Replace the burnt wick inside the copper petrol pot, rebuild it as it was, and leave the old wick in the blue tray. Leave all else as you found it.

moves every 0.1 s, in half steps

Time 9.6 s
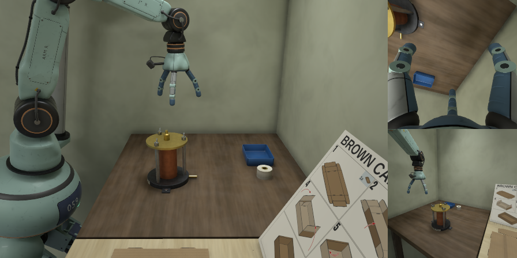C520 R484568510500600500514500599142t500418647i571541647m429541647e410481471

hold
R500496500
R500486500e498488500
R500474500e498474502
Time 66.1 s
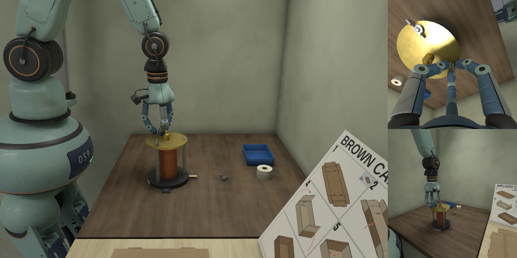C520 R472584466500600500451500587015t500485646i514508647m485506646e429446466

R498500500500390500500
R498500502500430500500
R500500500500474500500
hold
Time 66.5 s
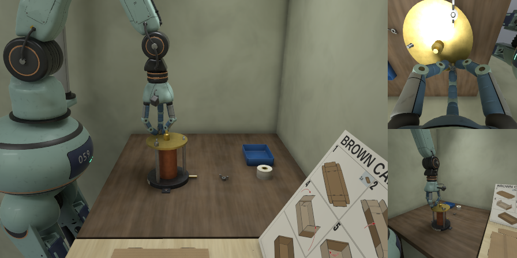C520 R472584466500600500413500550015t500485647i514508647m487509647e429446466

R498500500m501501499
Rt500501500i499499500m502499499
Rt500504498i496497498m506496497
hold
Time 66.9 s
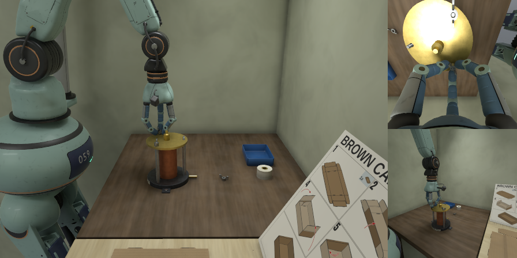C520 R472584467500600500414500550013t500485646i513507646m488507647e429446466

R500494500i496498498
R500484500
R500478498m504498498
R500474502500504500500
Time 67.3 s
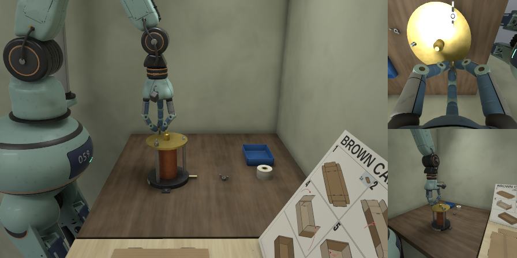C520 R472580466500600500414500551011t500487646i513507646m489506646e427444466

R503462518500528500500
R509452539500556500500
R513464563500582500500
R516486580500602502500
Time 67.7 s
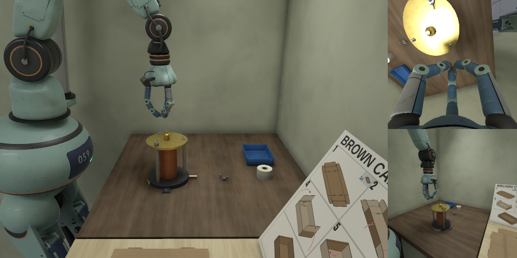C520 R474572477500600500448500585011t500487646i513507646m489505646e420442469

R517512584500612502500
R518534578500612500500
R515554565502612498500
R508572551502614500500
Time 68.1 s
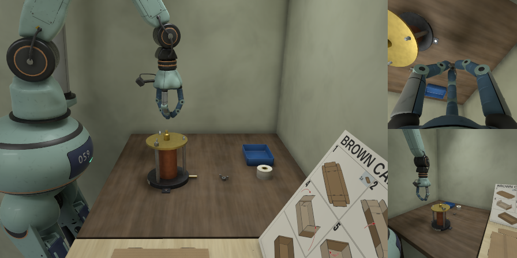C520 R478581493500600500529501596011t500487646i513507646m489505646e429446476

R507580535500612500500
R506586525500614498500
R503588518502614498500
R501588510502610500500
